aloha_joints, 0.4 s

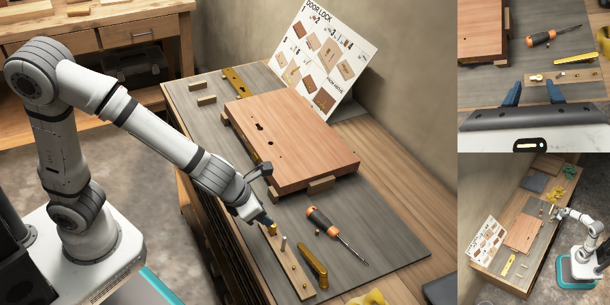R joints 60 2 126 39 30 -66, 350 -368 112, 50 -23 -84, -42 -91 0, 50. Torso joints 368. Camera -129 -703 886, 52 49 -70, 68 -73 0
[1.056, 0.029, 2.202, 0.684, 0.531, -1.155, 0.46, 0.368]

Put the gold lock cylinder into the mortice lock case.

[1.059, 0.077, 2.197, 0.740, 0.498, -1.225, 0.46, 0.368]
